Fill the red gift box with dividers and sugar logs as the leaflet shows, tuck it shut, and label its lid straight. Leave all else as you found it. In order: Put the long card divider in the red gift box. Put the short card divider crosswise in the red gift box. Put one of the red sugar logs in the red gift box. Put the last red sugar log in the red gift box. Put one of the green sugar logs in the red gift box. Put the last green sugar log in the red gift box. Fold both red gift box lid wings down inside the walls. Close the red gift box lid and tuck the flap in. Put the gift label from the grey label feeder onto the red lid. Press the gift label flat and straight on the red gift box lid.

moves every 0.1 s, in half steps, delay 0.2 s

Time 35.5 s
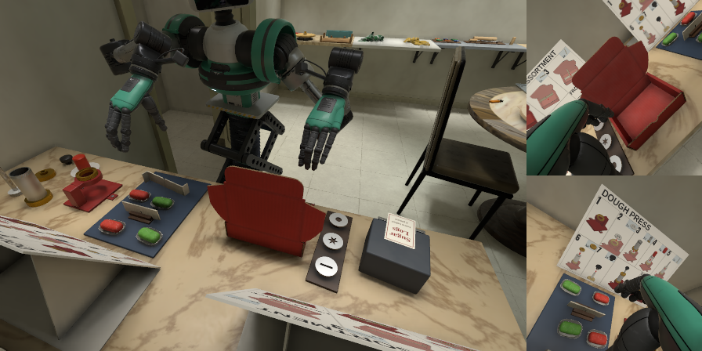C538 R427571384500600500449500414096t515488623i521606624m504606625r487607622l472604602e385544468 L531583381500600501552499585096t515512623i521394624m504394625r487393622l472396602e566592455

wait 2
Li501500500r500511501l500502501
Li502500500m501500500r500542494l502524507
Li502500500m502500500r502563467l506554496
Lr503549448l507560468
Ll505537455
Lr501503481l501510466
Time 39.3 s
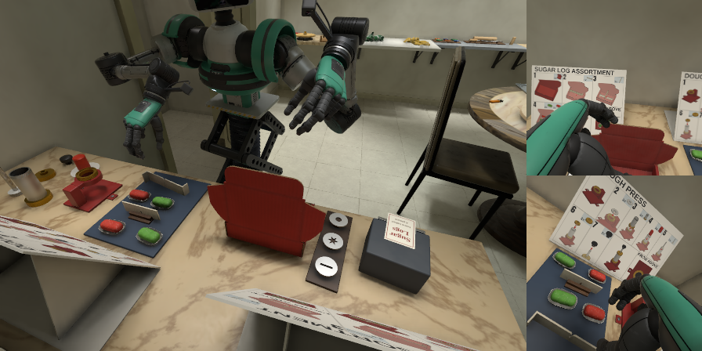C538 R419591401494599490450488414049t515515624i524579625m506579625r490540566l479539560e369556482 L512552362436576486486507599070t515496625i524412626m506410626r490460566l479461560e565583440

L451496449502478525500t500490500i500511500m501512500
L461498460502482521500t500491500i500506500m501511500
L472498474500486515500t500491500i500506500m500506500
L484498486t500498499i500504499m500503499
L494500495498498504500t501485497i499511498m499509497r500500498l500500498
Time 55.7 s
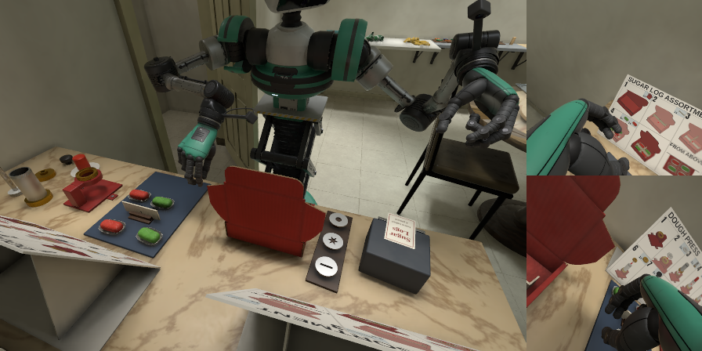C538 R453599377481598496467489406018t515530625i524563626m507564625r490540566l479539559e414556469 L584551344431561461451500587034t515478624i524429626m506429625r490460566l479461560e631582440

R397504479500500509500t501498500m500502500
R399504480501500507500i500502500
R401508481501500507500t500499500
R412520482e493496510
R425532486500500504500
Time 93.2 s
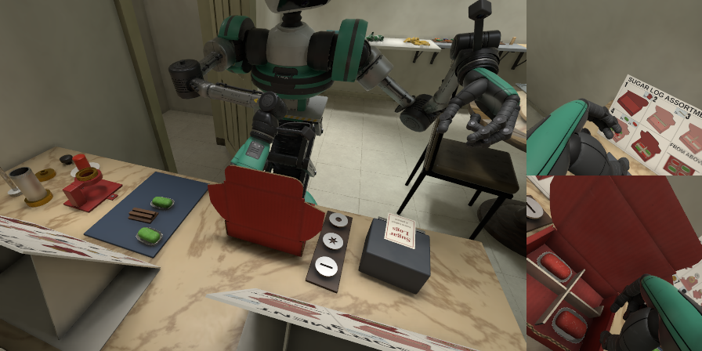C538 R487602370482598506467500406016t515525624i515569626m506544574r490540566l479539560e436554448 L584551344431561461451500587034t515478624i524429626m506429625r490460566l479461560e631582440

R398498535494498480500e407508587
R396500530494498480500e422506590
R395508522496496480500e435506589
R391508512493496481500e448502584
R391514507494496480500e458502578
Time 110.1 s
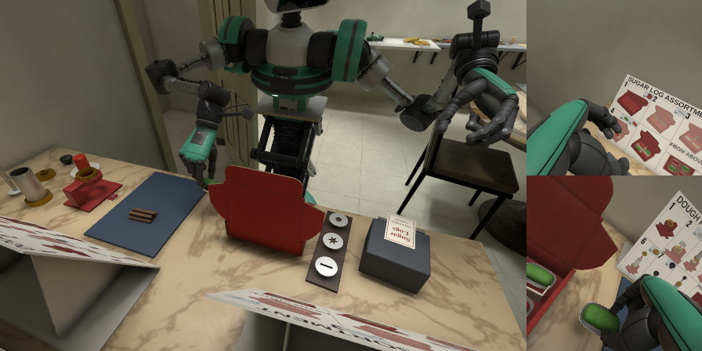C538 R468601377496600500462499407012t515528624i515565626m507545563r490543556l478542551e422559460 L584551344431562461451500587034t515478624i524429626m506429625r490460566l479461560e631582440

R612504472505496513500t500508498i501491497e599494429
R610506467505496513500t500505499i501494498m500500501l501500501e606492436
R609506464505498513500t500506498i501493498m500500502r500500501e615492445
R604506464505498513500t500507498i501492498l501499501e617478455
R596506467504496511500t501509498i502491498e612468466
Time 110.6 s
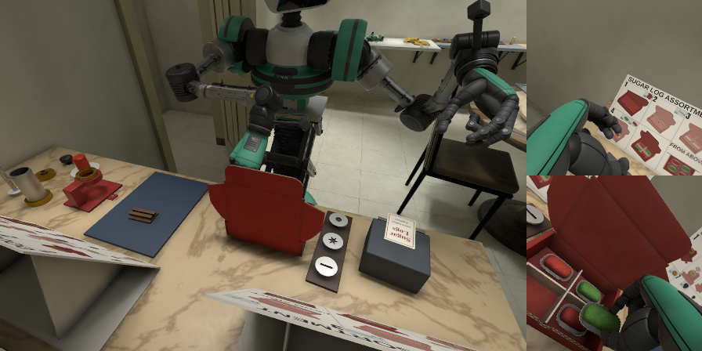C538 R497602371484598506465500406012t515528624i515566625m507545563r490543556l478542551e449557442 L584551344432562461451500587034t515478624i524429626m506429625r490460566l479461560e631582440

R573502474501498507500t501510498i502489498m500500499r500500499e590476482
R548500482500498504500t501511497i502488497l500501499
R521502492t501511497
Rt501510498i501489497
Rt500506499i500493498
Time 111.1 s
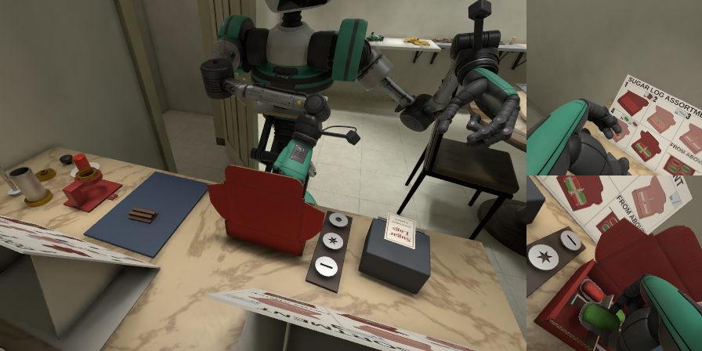C538 R517603364475596509467501406012t515528624i516565626m507545563r490543557l478542551e470553437 L584551344431561461451500587034t515478624i524429626m506429625r490460566l479461560e631582440

R498498499t500505499i500494498m500500501r500500501l500499501
Rm500500502r500499502l500499502
Rm500500503
hold
hold
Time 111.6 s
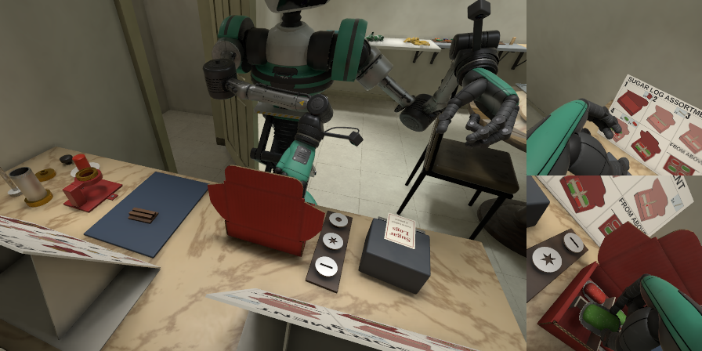C538 R517603364476597509467500406012t515528624i515566625m507544566r490542558l478541553e470553437 L584551344431561461451500587034t515478624i524429626m506429625r490460566l479461560e631582440

R500498500
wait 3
R501510503
R501520503
R501530503500498500500
R502536501
R501538503
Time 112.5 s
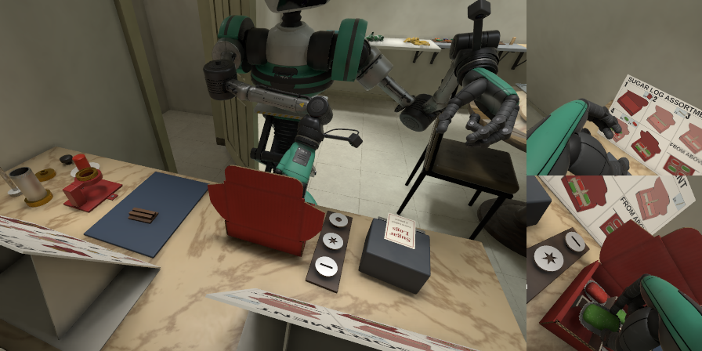C538 R517606364476597509467500406012t515528624i515566625m507544566r490542558l478541553e470555438 L584551344431562461451500587034t515478624i524429626m506429625r490460566l479461560e631582440

R500534500
R500528500
R499520502i501494499r500500501l501500501
R499510502t500503499i501496499m500500502r500500502l501499502
Rt500499500i500500499m500499505r500500504l501499504
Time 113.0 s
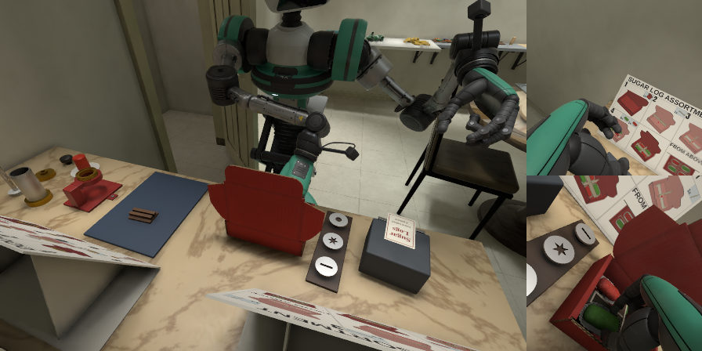C538 R517615364476597509468500405012t515528624i515566625m507545566r490542558l478541553e471559438 L584551344431562461451500587034t515478624i524429626m506429625r490460566l479461560e631582440

Rt500497500i500502500m499500504r500500504l500500503
R502502501t500497500i500503500m499501504r500500503l500500503
Rt500496500m500500502r500500502
Rm500500502r500500502
Rm500500502l500500501
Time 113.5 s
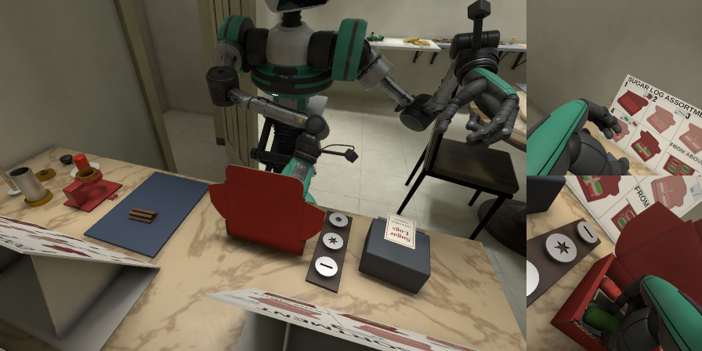C538 R517616364476597509468501405014t514527624i515569625m506544571r490542563l479540558e471559438 L584551344431562461451500587034t515478624i524429626m506429625r490460566l479461560e631582440

Rt501497501i500499500m500500502r500499501
Rr500499501l500499501
Rt502498501
hold
R499500502t502499500
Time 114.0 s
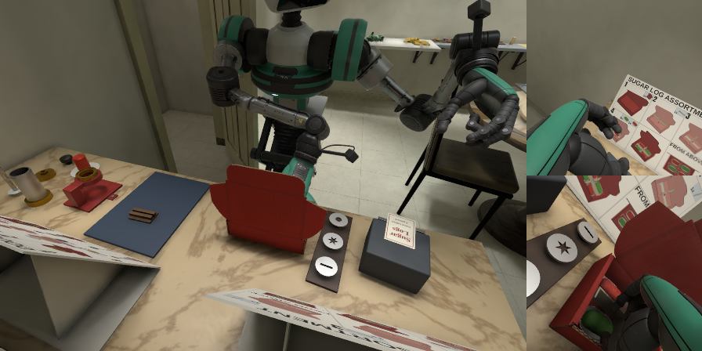C538 R517616364476597509468501405017t514524625i515569625m506544574r490541566l478539559e471559438 L584551344431562461451500587034t515478624i524429626m506429625r490460566l479461560e631582440

R500492500
R500482500
R497464501t500500499
R488452501t499501500e483474494
R472452505
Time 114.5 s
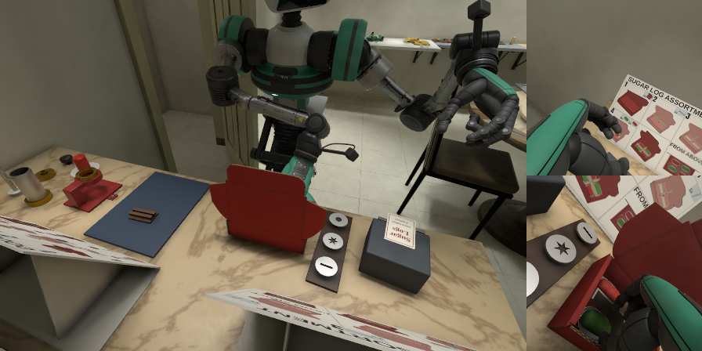C538 R517613364476597509468500405018t516523625i515569625m506544574r490541566l478539559e470557438 L584551344431562461451500587034t515478624i524429626m506429625r490460566l479461560e631582440

R453460507t499501500
R431472512
R416482515
R416488516e423492520
R423490513e434490520
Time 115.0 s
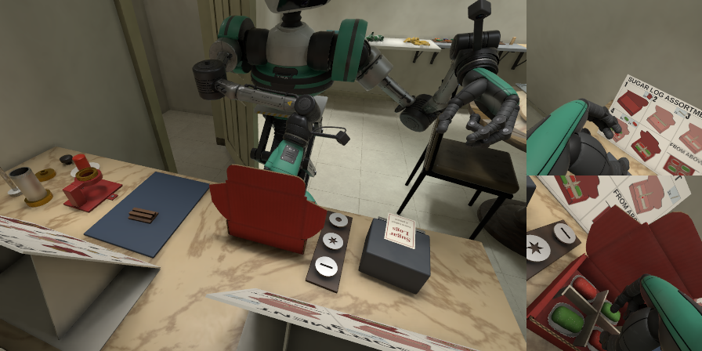C538 R506603366476597508468500405016t515525624i515569625m506544574r490541566l478539559e455554440 L584551344431561461451500587034t515478624i524429626m506429625r490460566l479461560e631582440

R445492510
R464496506
R483498503
hold
hold
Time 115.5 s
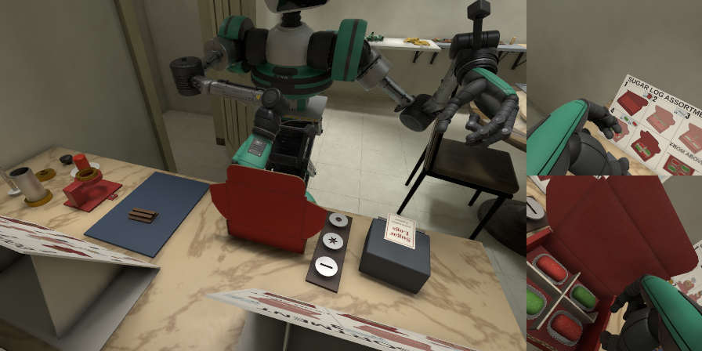C538 R490601369476597508468500405016t515525624i515569625m506544574r490541566l478539559e443552444 L584551344431561461451500587034t515478624i524429626m506429625r490460566l479461560e631582440

hold
R486498507
R467498514
R441498524
R421496532
R408494537499502497500e424492551
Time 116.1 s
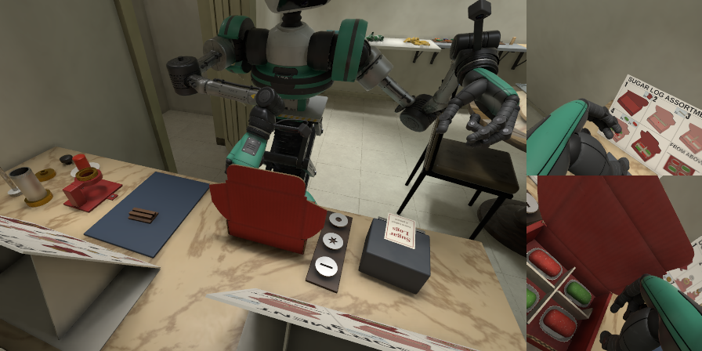C538 R486601371476597508468500405016t515525624i515569625m506544574r490541566l478539559e437553447 L584551344431561461451500587034t515478624i524429626m506429625r490460566l479461560e631582440

R409492535497502497500
R425488529493506490500
R441484524490510482500
R455480517487514476500
R462478511484518473500
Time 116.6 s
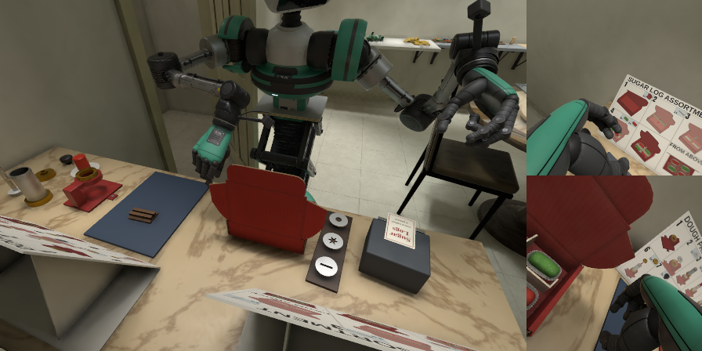C538 R466599378479598506466498406016t515525624i515569625m506544574r490541566l478539559e422552459 L584551344431561461451500587034t515478624i524429626m506429625r490460566l479461560e631582440

R465478508482518472500
R467478509482518472500
R467478509482516472500
R466478511482516472500e471498553
R466480511483518470500
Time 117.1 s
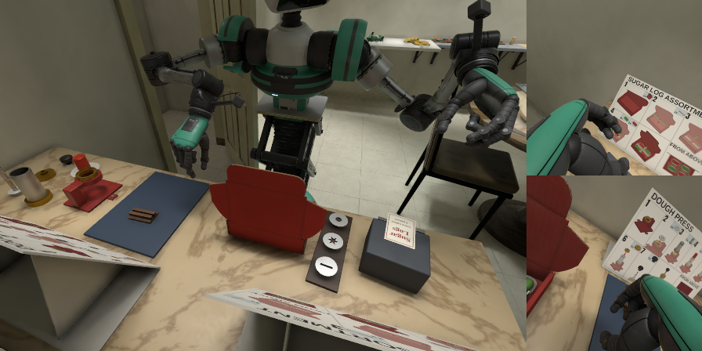C538 R456594381506599491450495413016t515525624i515569625m506544574r490541566l478539559e410554476 L584551344431561461451500587034t515478624i524429626m506429625r490460566l479461560e631582440

R467478509483518470500
R469480510482516472500
R468480512482516472500
R469482510484516473500
R472484509485516475500
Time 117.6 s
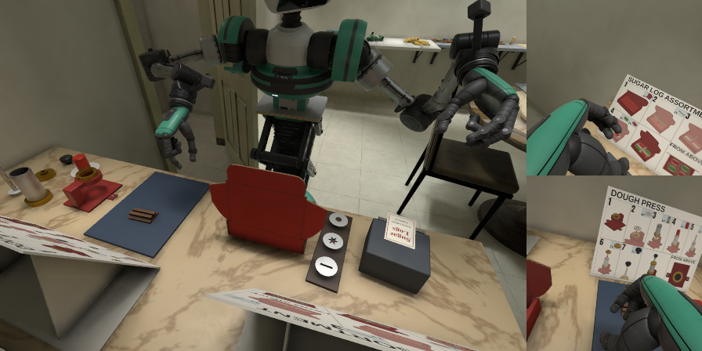C538 R448588383528592472436496423016t515525624i515569625m506544574r490541566l478539559e404554490 L584551344431561461451500587034t515478624i524429626m506429625r490460566l479461560e631582440

R479486508487512481500
R487490505492508488500
R495496502496504494500
hold
hold
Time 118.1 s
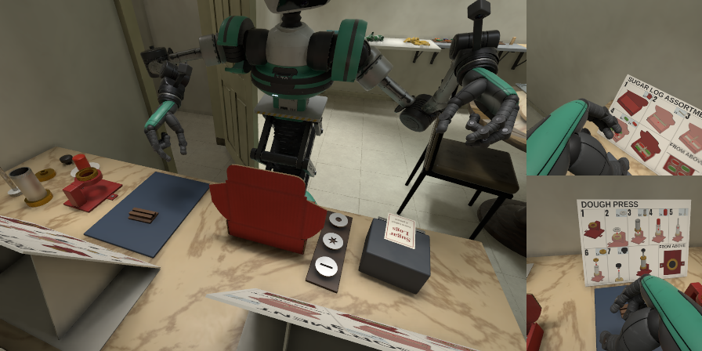C538 R443584385540582459428500431016t515525624i515569625m506544574r490541566l478539559e402554498 L584551344431561461451500587034t515478624i524429626m506429625r490460566l479461560e631582440

hold
Rt500499500i500502500m500500501
Rt500491502i501511502m499501510
Rt500478502i501523502m498513534
Rt500469499i504529499m499540546
Rt500473497i504522497m500554537
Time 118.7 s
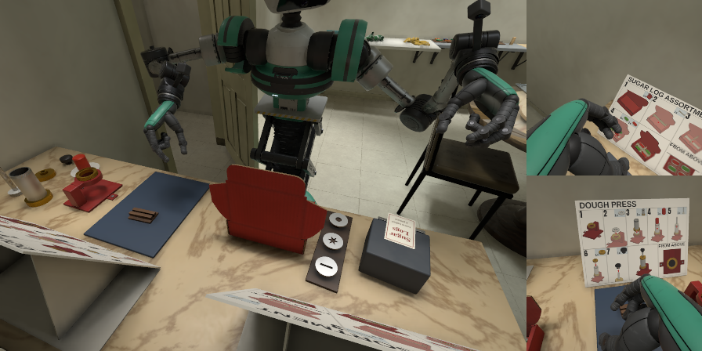C538 R442584385540582459428500431033t515515626i516582628m505545589r490541566l478539559e402554498 L584551344431562461451500587034t515478624i524429626m506429625r490460566l479461560e631582440

Ri507514497m502547516
Rm502526502
hold
hold
B499503504
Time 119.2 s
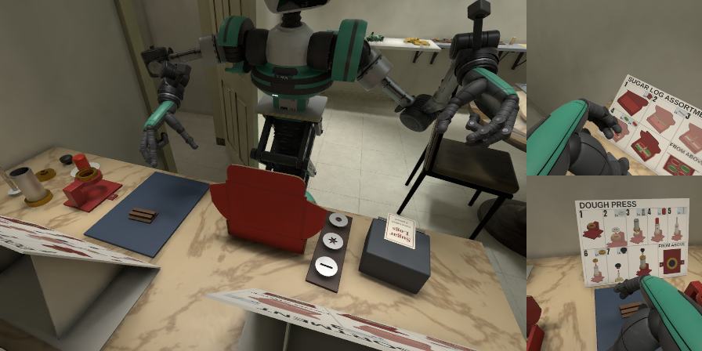C538 R442584385540582459428500431096t515488623i524606624m507605625r490541566l478539559e402554498 L584551344431562461451500587034t515478624i524429626m506429625r490460566l479461560e631582440

Rm500501500 B494511516
B488521531
B483529543
B482532548
B483531545
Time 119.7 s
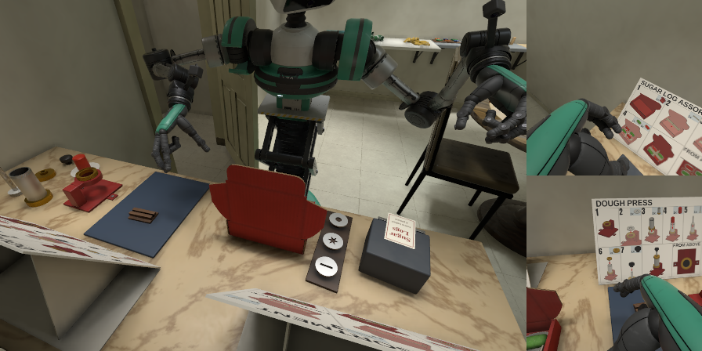C538 R460584379543582462434500425096t515488623i524606624m507606625r490541566l478539559e412554489 L604551350435562456444501583034t515478624i524429626m506429625r490460566l479461560e644582449

B487524536
B492513521
R489502499
hold
hold
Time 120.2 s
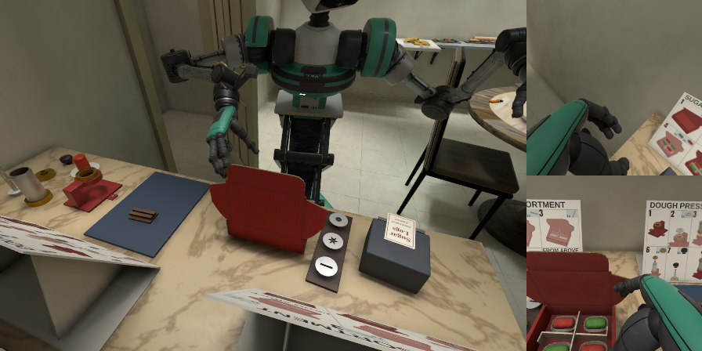C538 R486584375546582467442500419096t515488623i524606624m507606625r490541566l478539559e425554479 L633551361439561449436500577034t515478624i524429626m506429625r490460566l479461560e660582464

hold
hold
hold
hold
hold
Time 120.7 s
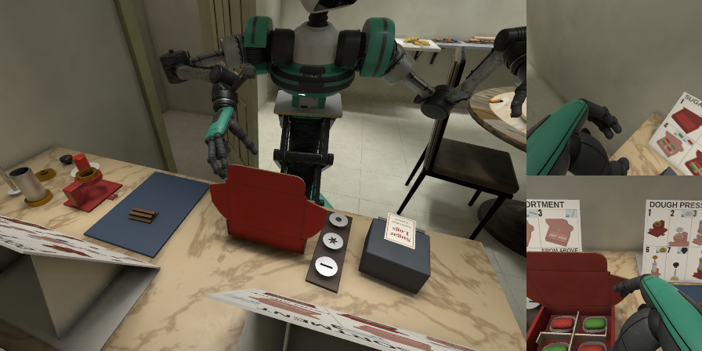C538 R486584375547582467442500419096t515488623i524606624m507606625r490541566l478539559e425554479 L633551361440561449436500577034t515478624i524429626m506429625r490460566l479461560e661582464

hold
hold
R488502492497502497500t500507501i500497501m500497500 L488506497500502500500
R473506481493506492500t500512501i500491501m500491500 L471512491500506500500
R450514464487512485500t500515501i500489501m500488500 L447522482500510500500
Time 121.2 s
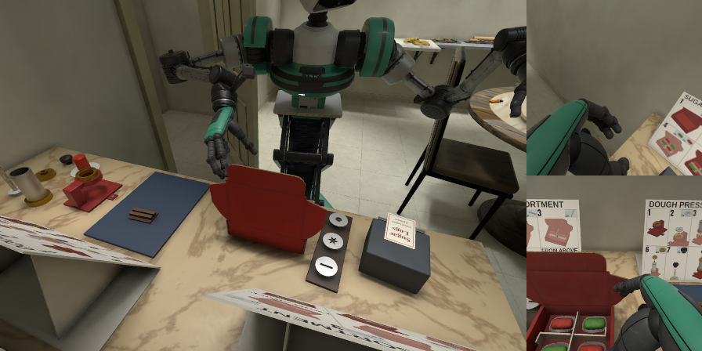C538 R485584375547582466442500419096t515488623i524606624m507606625r490541566l478539559e425554479 L632551361440561449436500577034t515478624i524429626m506429625r490460566l479461560e660582464

R432520451482516481500t500513500i500488500m500488500 L426530475500512500500
R423522447481518478500t500513500i500489500m500488500 L412536471500514500500
R425520448481518478500t500514500i500489500m500488500 L409538469500516500500
R442516458486516483500t500515500i500489500m500488500 L409540469499516502500
R462510472490510489500t500506500i500489500m500488500 L407542468499516502500
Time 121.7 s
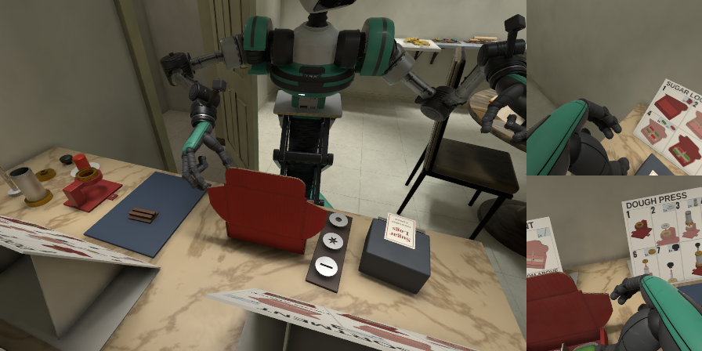C538 R468588362554567449431500427059t515512624i524586626m507586625r490541566l478539559e424558482 L612559355434562457446500584034t515478624i524429626m506429625r490460566l479461560e658582459

R482504487494506495500t500502500i500489500m500489500 L407542468500516500500
Rt500502500i500495500m500495500 L407540468500516500500
Ri500496500m500497500 L407540468499516502500
Rt500499500 L406540470499516502500
R500500500t501504499i500496499m500496499r500500499l501500499 L405540467500516500500
